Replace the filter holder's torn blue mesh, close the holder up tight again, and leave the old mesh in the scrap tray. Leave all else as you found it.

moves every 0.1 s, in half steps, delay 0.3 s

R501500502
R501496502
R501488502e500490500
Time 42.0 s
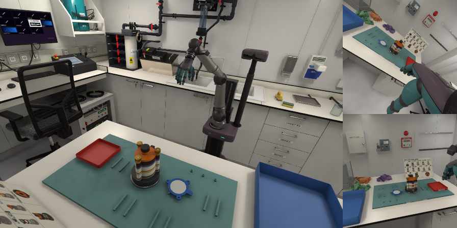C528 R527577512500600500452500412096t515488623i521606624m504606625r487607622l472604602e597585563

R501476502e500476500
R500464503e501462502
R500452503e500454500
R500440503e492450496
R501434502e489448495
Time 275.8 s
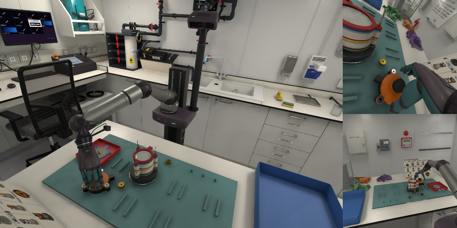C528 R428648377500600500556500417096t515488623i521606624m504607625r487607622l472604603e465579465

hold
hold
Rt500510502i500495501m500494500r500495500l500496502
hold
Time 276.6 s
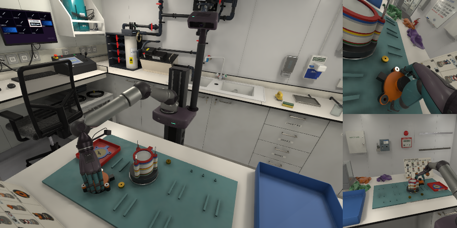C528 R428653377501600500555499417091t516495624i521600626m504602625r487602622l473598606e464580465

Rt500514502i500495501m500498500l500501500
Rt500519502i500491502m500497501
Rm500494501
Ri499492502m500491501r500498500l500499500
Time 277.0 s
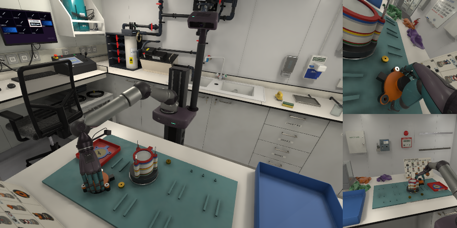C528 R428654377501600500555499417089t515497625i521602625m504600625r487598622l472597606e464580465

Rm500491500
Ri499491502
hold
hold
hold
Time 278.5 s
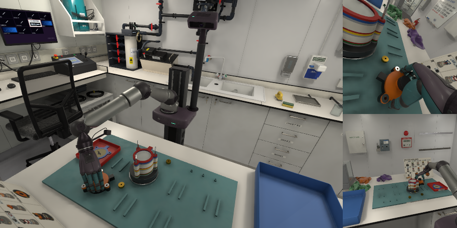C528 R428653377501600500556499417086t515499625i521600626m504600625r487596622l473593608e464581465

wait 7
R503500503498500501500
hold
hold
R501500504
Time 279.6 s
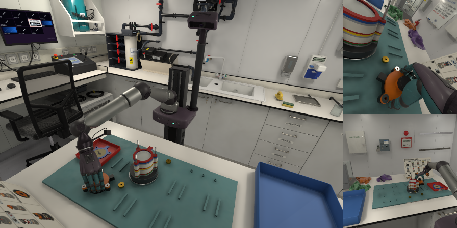C528 R428653377501600500557499418086t515499625i521600626m504599625r487596622l473594607e464581464

hold
hold
hold
hold
hold
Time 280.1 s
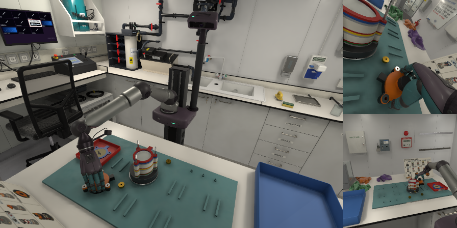C528 R429654377500600499557499418086t514499625i521600626m504599625r487596622l473594607e464580465

R501498504500502500500
hold
R501498504500504500500
hold
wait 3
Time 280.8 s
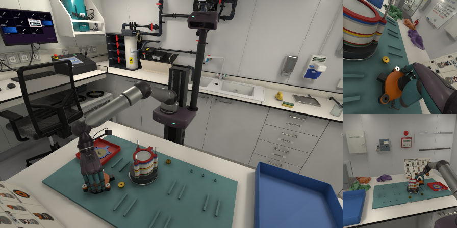C528 R429653377500600499556499417086t514499625i521600626m504599625r487596622l473594607e464580465

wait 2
Rt500508501i500497501m500496501l500501500
Rt500499500i500499500m500499500l500499500
Rt500498500i500502500m500502500r500502500l500502499
Rt500497500i500503499m500504500r500504500l500504498
R500500504r500504500l500502499
Rt500499500
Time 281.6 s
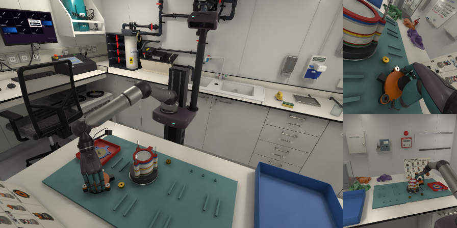C528 R429653377500600499555499417088t514497625i521600626m504600625r487596622l473594607e464579465

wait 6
R501500502
R501504502
R501508502
R501512502
R499512503
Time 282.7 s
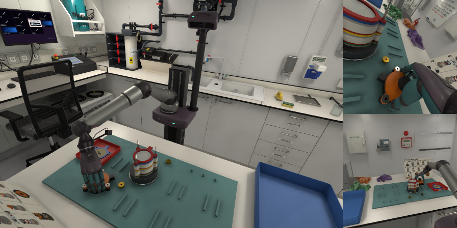C528 R429654378500600499555499417093t514495625i521602625m504604626r487600622l473596606e464579465

R499510503
Rt501498500m500489500r500495500l500498501
hold
Rt501507501i500497501m500501500r501500500l500503499
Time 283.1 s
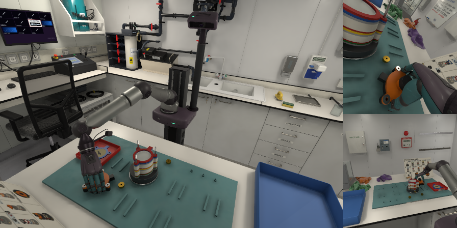C528 R429655378500600499555499417094t514494625i521603625m504604626r487600622l473596606e464580465

Rt500510502r500503500
R500502504t500511501i500495501m500502500r500502500l500502499
Rt499509501i500494502m500499500
Rt500508501i500492502m500497500
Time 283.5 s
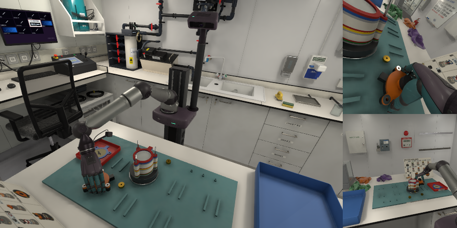C528 R429656377501600499555499417093t515493625i521603625m504599625r488596622l473596607e464580464

Rt500510501i500491502m500496500r500498500
Rt500511501i499490502
Rt500513501i499490502m500496500l500499501
Rt500515501m500496500r500499500
Rt500516501i500490502m500495500
Rt500517501
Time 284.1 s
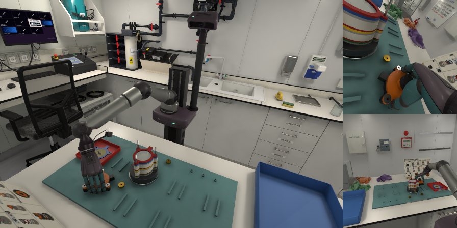C528 R429656378501600499555499417087t515498625i521600626m504600625r488596622l472597606e464580465

Rt501518501i500489502
R501498502t501520501i499488502m500494500
R501492502
R501480502t501522500i499487502
R499468503t501523500m501493500
R501454502498500501500t501524500i499486502
R501450504t501525500m501492500
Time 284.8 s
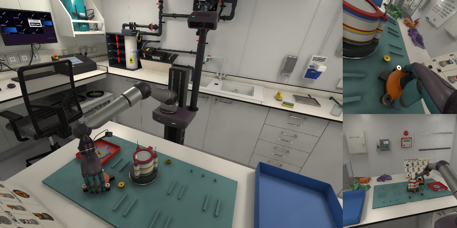C528 R429656378501600499555499417085t515499625i521599626m504600625r488596622l473596606e464580465

R501456504t501526500i499485502
Rt501528500i499484503m500491501r500499500
hold
R499494503t501530500i499483503
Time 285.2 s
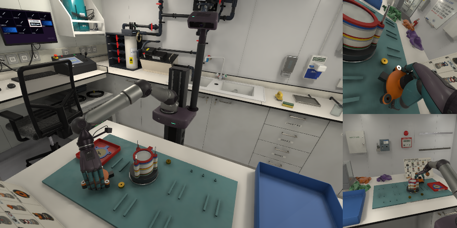C528 R429650378500600499555499417085t515500625i521599626m504600625r488596622l473596606e465578466

Rt501531499i499481502m501490500r500495500
Rt501532499
Rt501534498i499480502m501489500
Rt501535498r500499500
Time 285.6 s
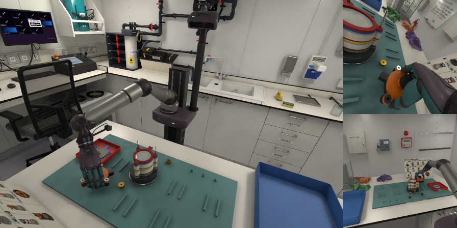C528 R429647378500600499555499417085t515500625i521600626m504600626r487596622l473596606e465577466

Rt501537497
Rt501538497i499480502m501489500
Rt501538497i499479502m501488500r501497501
Rt501539496i499477502m501487500
R501494502t501540496r501495501
R501478502t501542495i499476502m500486500r500494500
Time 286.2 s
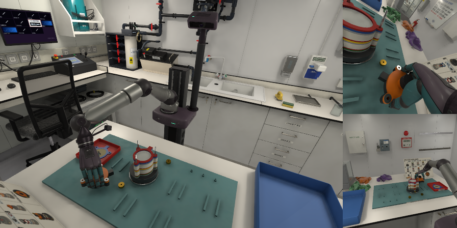C528 R429647378500600499555499417084t515501625i521599626m504600625r487596621l473596606e465577466

R501456502
R501420504t502544495i498475502
R501390504t502545494m501485500r501496500
R504366505t502546494i499474502r501497500e503482507
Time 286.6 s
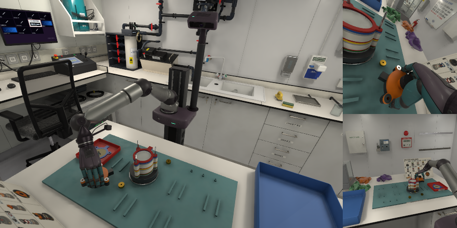C528 R429646377500600499555499417084t515501625i522599626m504600625r488595622l473596606e465577466

R511358507500496500500t502548493i499473502e503486507
R533364515502490499500
R560378522502480499500t502550492i498472502m501484500r500495501
R590406535502472499500
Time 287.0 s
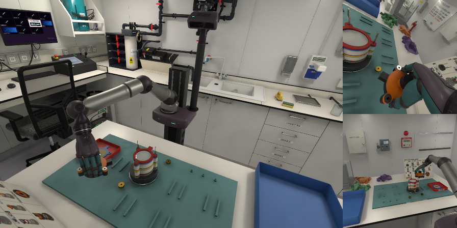C528 R429629378500600499555499417084t515501625i521599626m504600625r488595621l473596606e465573468

R614438542501464497500t502552491i498470502m501483500
R630468549501458497500r501492500
R637486551501456497500
R637494551502456499500
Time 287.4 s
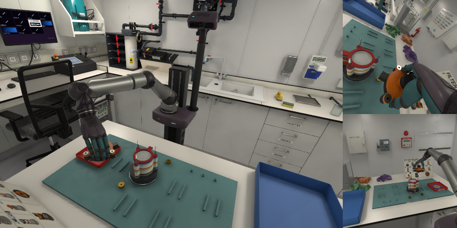C528 R439610381501600499564499424084t515501625i521599626m504600626r487595622l473596606e469567470

R630498549502458499500r501496500e562454528
R607498541502464499500e550468520
R578498531502474499500
R545498517501484497500
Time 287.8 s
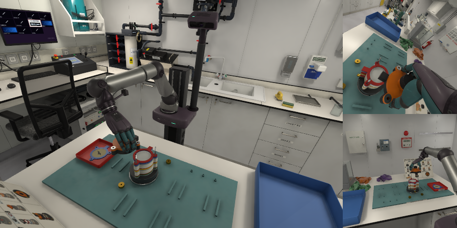C528 R461608388501600500581499441084t515501625i521599626m504600626r487595622l473596606e480555476

hold
R507498506
R500498504500500500500
R500496504
